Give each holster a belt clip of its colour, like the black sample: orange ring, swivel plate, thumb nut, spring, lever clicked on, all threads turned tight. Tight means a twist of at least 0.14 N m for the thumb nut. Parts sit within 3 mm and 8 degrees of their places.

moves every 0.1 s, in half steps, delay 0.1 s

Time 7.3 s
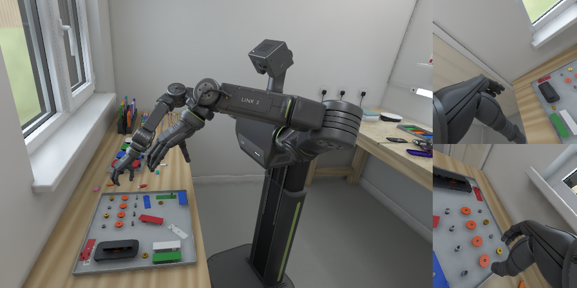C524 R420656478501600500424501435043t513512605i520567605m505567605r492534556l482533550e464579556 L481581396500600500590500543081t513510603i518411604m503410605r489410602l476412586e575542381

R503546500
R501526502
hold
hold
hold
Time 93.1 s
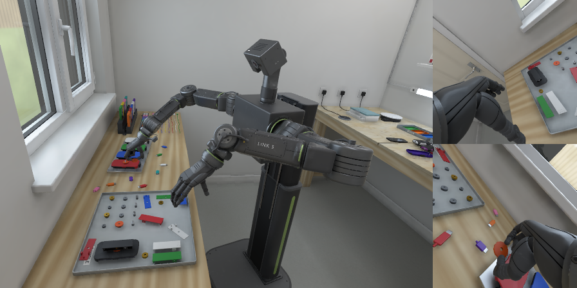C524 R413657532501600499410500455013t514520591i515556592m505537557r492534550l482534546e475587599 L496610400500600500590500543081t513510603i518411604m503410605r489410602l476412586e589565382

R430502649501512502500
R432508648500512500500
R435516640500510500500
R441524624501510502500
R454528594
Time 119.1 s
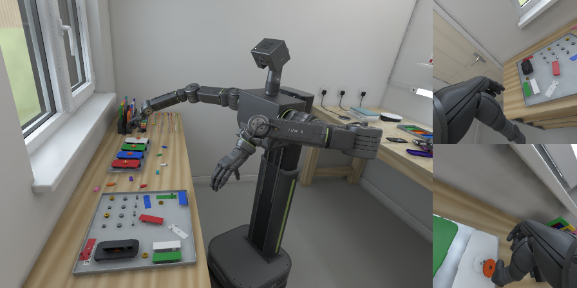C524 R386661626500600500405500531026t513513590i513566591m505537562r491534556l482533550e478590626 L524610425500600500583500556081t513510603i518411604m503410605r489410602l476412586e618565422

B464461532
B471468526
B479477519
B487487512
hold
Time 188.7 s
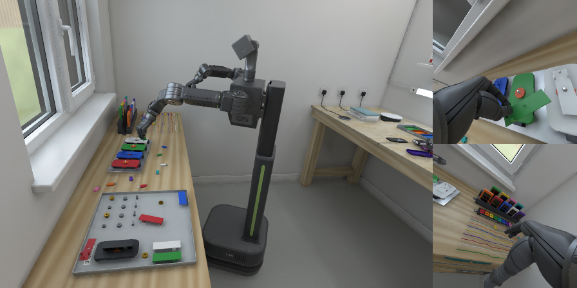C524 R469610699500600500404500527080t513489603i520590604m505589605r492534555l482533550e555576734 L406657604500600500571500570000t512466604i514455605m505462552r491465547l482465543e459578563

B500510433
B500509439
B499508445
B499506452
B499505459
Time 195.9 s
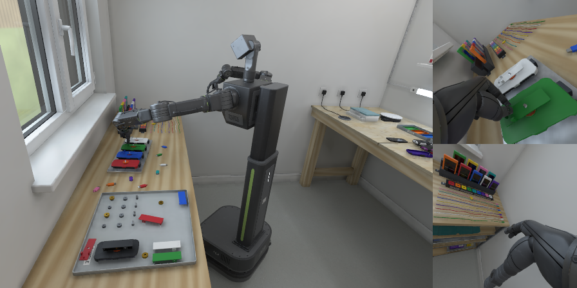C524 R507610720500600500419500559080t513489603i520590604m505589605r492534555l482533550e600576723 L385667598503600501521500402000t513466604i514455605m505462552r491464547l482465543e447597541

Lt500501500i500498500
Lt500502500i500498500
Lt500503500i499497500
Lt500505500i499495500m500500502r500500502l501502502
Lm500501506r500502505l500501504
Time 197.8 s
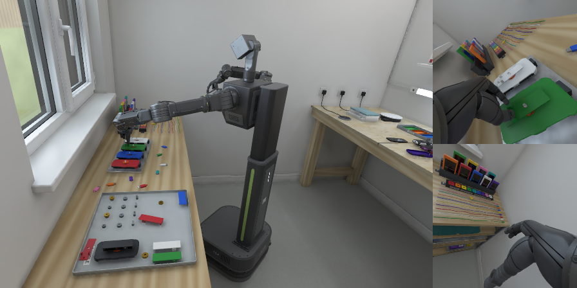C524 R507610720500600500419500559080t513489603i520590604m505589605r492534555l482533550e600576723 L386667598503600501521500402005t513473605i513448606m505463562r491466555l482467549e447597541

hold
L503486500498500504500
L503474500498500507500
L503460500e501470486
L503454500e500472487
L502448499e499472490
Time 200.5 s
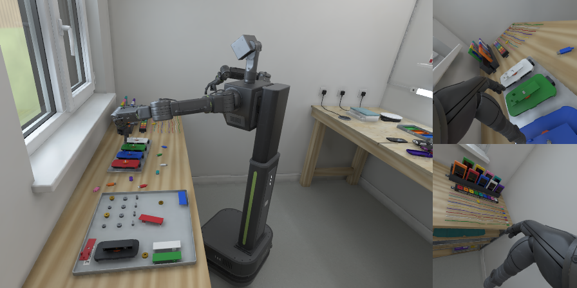C524 R503611708500600500417500555080t513489603i520590604m505589605r492534555l482533550e597576715 L387655580500600500526499403081t513510603i520413605m505410605r491466555l482467550e451590524

B461538532
B468532526
B478522518
B490511509
B494508507
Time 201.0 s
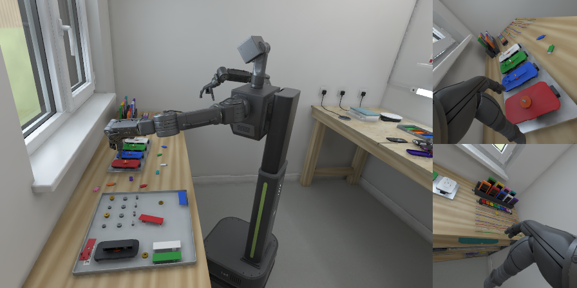C524 R497609676500600501412500547080t513489603i520590604m505589605r492534555l482533550e589576694 L394655539500600501535501406081t513510603i520413605m505410605r491466555l482467550e463590489

B490517513
B481532522
B474543529
B470548533
B470546532
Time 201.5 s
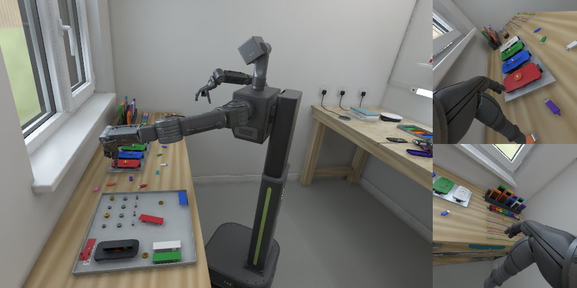C524 R490610656500600500409500541080t513489603i520590604m505589605r492534555l482533550e582576680 L397655511500600500541500409081t513510603i520413605m505410605r491466555l482467550e469590468

B475540527
B483528519
B492513510
hold
hold
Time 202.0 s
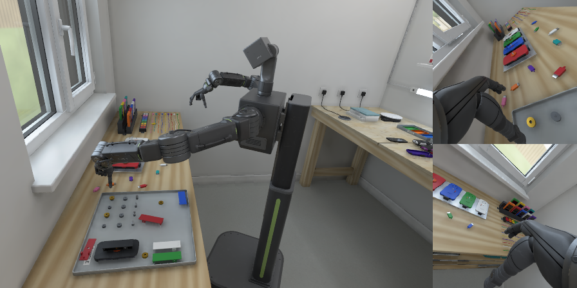C524 R485610631500600501406500534080t513489603i520590604m505589605r492534555l482533550e574576660 L402656480500600501547501412081t513510603i520413605m505410605r491466555l482467550e479590439

hold
hold
hold
hold
hold
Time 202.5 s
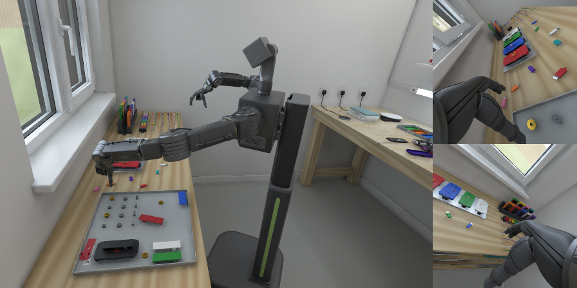C524 R485610632500600501406500534080t513489603i520590604m505589605r492534555l482533550e574576661 L402655481500600500548500412081t513510603i520413605m505410605r491466555l482467550e479590440

hold
hold
hold
hold
L506494482500486500500t499496501i500504500m500505500
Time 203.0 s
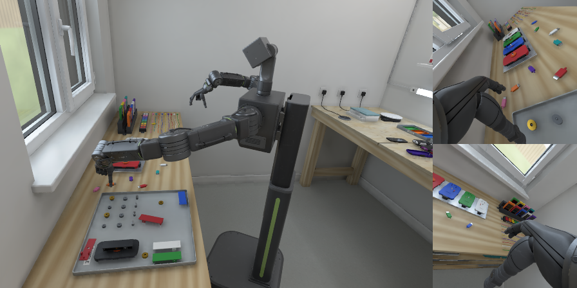C524 R485610632500600500406500534080t513489603i520590604m505589605r492534555l482533550e574576660 L402655482500600500547500412081t513510603i520413605m505410605r491466555l482467550e479590440

L506488464500472500500t499491501i500510500m500510500
L509486434498450501500t500487501i500510500m500512500
L511486414498436501500t500488500i500507499m500512500
L512488400500424503500t500489500i500508499m500512500
L512492397501422502500t500488500i500511500m500512500
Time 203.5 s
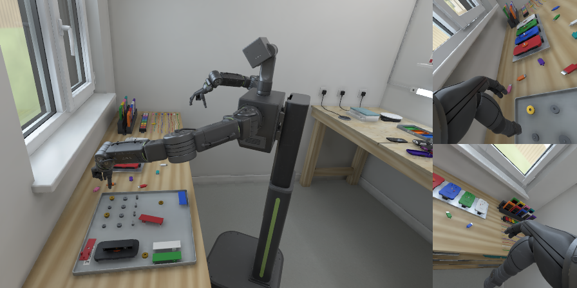C524 R485610632500600500406500534080t513489603i520590604m505589605r492534555l482533550e574576660 L403654471500600499570499429058t513496605i520425606m505425605r491466555l482467550e484587433

L514494396501420502500t500487500i500511500m500512500
L512496397500420500500t500489500i500512500m500512500
L512498397500420500500t500490500i500512500m500512500
L511500396500418500500t500490500i500513500m500513500
L513504395500418500500t500490500i500506500m500506500
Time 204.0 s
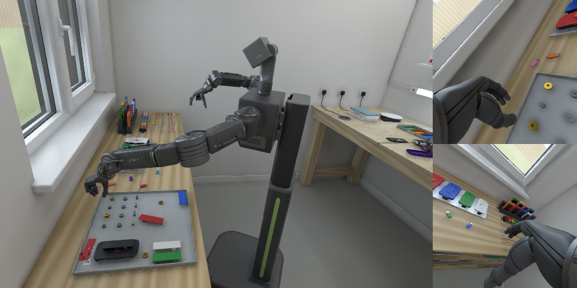C524 R485610632500600500406500534080t513489603i520590604m505589605r492534555l482533550e574576660 L405653449500600500597500477022t513479605i520444606m505445606r491466555l482467550e495584423

L513508395498418501500t500496500i500506500m500505500
L513516395498418501500t500497500i500502500m500501500
L512526397498420501500t500495499i500504499m500504499e497500500
L510538404498426501500t500498500i500501500m500501500
L509548416498434501500t500499500
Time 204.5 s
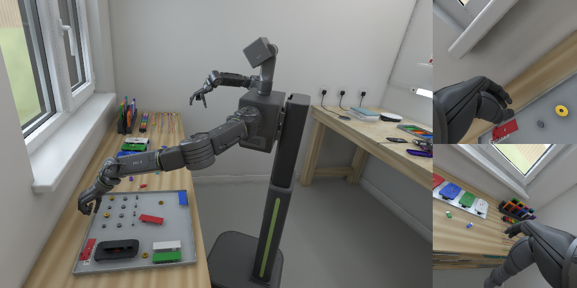C524 R485610632500600501406500534080t513489603i520590604m505589605r492534555l482533550e574576660 L407656428500600500594500533006t513470604i520452605m505452605r491466555l482467550e499585421

L508548438500452500500m500499500
L506540464500470500500
L504526483
hold
hold
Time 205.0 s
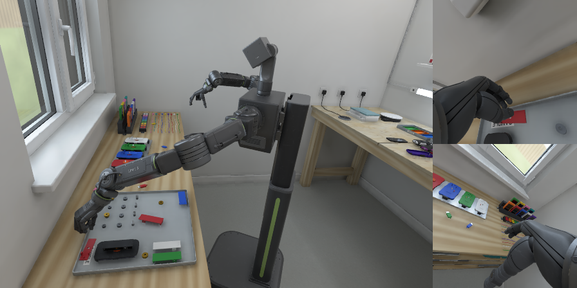C524 R485610632500600501406500534080t513489603i520590604m505589605r492534555l482533550e574576660 L408665418500600500582500557006t513470605i520451606m505451605r491466555l482467550e495586423

hold
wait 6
L506502495
L512506490500498500500
L515510484
L517514483500496500500
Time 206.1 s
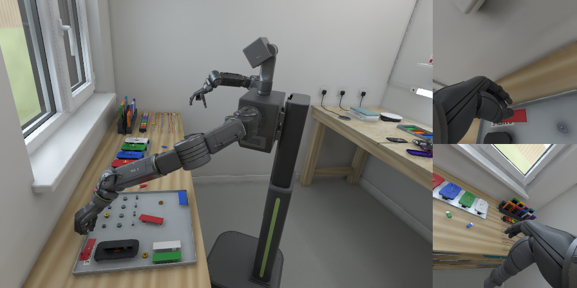C524 R485610632500600501406500534080t513489603i520590604m505589605r492534555l482533550e574576660 L408666417500600500582500558006t513470605i520451606m505451605r491466555l482467550e495587423

L515518487
L512524490
L507530496
L504532499
L503528500
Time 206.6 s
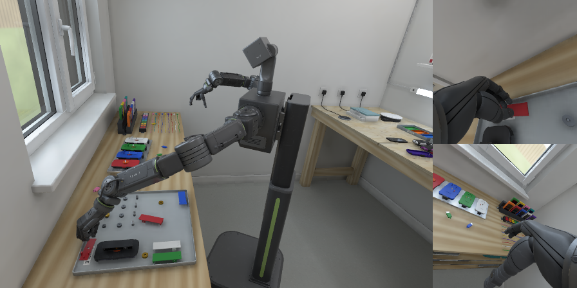C524 R485610632500600501406500534080t513489603i520590604m505589605r492534555l482533550e574576660 L411670414500600500581500559006t513470605i520451606m505451605r491466555l482467550e495588423

L503520500
L503514500
L503508500
L501508502
L501508502
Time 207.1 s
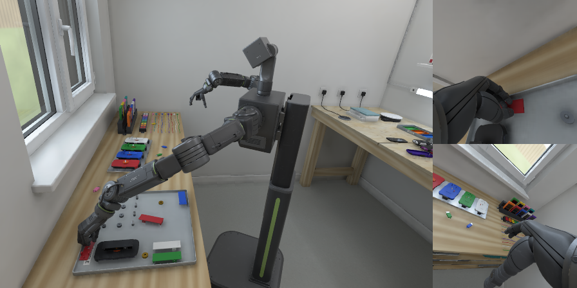C524 R485610632500600501406500534080t513489603i520590604m505589605r492534555l482533550e574576660 L411675414500600500581500559006t513470605i520451606m505451605r491466555l482467550e494590425

hold
hold
L501500507
L500498513
L498498520
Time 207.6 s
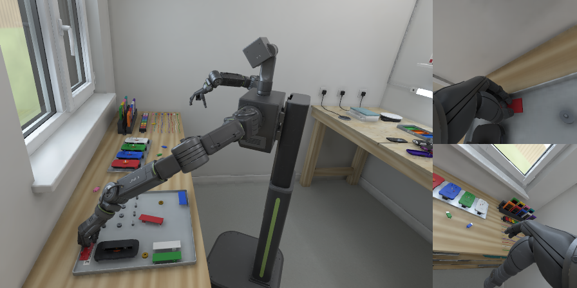C524 R485610632500600501406500534080t513489603i520590604m505589605r492534555l482533550e574576660 L411676414500600500581500559006t513470605i520451606m505451605r491466555l482467550e493590425

L500498521i500500499
L498498523
L501498523
L501498523
L501498523i500500501
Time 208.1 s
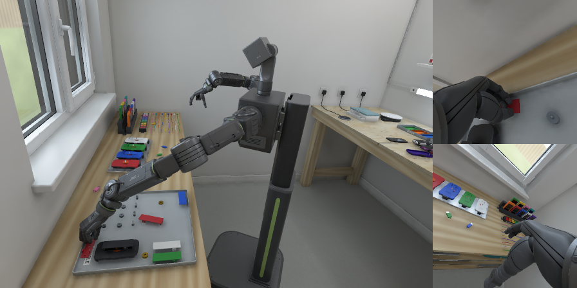C524 R485610632500600501406500534080t513489603i520590604m505589605r492534555l482533550e574576660 L410676419500600500581500559006t513470605i520452605m505451605r491466555l482467550e492590426

L500498521
L498498523e491496508
L498498523e487498509
L500498521e487496509
L500498521
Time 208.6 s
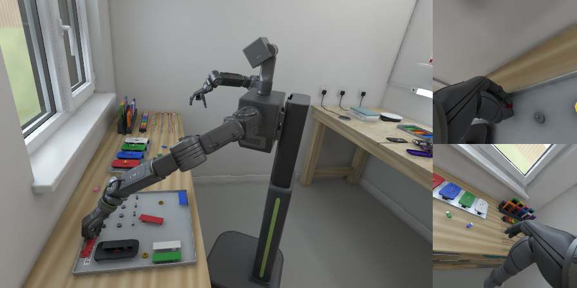C524 R485610632500600501406500534080t513489603i520590604m505589605r492534555l482533550e574576660 L410676423500600500581500559006t513470605i520452606m505451605r491466555l482467550e491590427

L500498521
hold
L502494509t500502500i500498500m500498500
L503486503t500508500i500492500m500492500
L503476500t500513500i500487500m500487500
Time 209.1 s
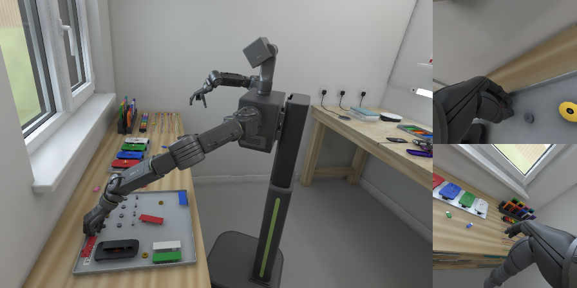C524 R485610632500600501406500534080t513489603i520590604m505589605r492534555l482533550e574576660 L409676427500600500581500559007t513471605i520451606m505451605r491466555l482467550e490589427

L503466500t500514500i500486500m500486500
L503462500m500491500
L501460502
L503464500
L501472502
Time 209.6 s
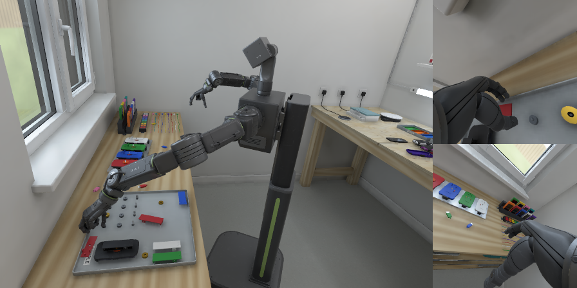C524 R485610632500600501406500534080t513489603i520590604m505589605r492534555l482533550e574576660 L410670427500600500581500559038t512486605i520435606m505435605r491466555l482467550e493587425

L503478500
L502486499
L503490500
L501494502
L501496502
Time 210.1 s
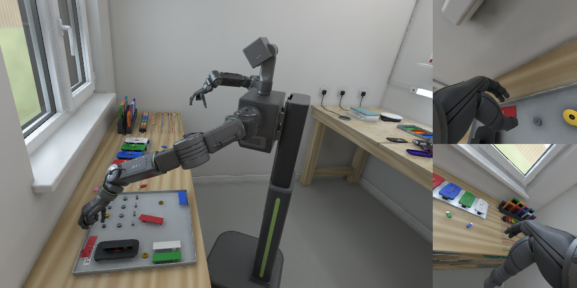C524 R485610632500600501406500534080t513489603i520590604m505589605r492534555l482533550e574576660 L410666427500600500581500559039t512486605i520435606m505435605r491466555l482467550e494586424

hold
hold
Lt500501500i500499500m500501500
Lt500506501i499493501m499509496
Lt500514501i496484501m499522483
Lt500520499i495480499m500526467
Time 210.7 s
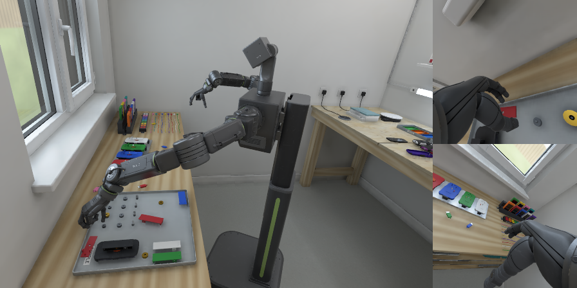C524 R485610632500600501406500534080t513489603i520590604m505589605r492534555l482533550e574576660 L410666427500600500581500559042t512490605i519430607m505441603r491466555l482467550e494586424

Lt500517498i494485497m500516468
Lm501505477
hold
Lm500501495
Lt500501500m500501498
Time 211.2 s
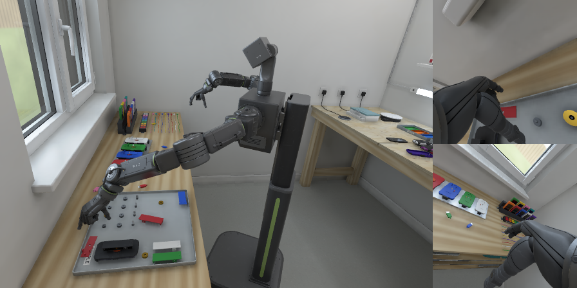C524 R485610632500600501406500534080t513489603i520590604m505589605r492534555l482533550e574576660 L410666427500600500581500559060t512510603i513412604m505463564r491466555l482467550e494586424

L503492497498504501500t500491501i500505501
L505480490498512501500t500485501i500511501
L509474479498528501500t500488501i500511501
L513476466499548498500i500512500
L515486456500560497500t501498499i500512500
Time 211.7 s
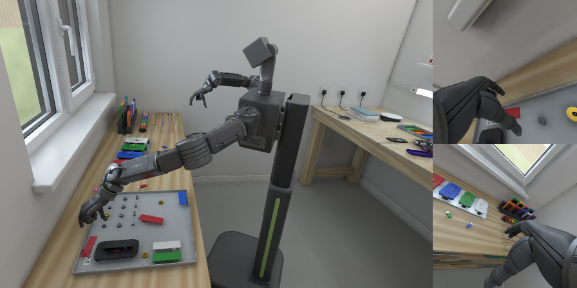C524 R485610632500600500406500534080t513489603i520590604m505589605r492534555l482533550e574576660 L410663425500600499586501551041t512496607i513423605m505463563r491466555l482467550e496586422

L515498453502564499500t500497498i500512500
L513508457501556502500t500493499i500512500
L510516468500544503500t500491500i500512500
L506514479500528503500t500490500i500511500
L504508489498514501500t500489500i500506500
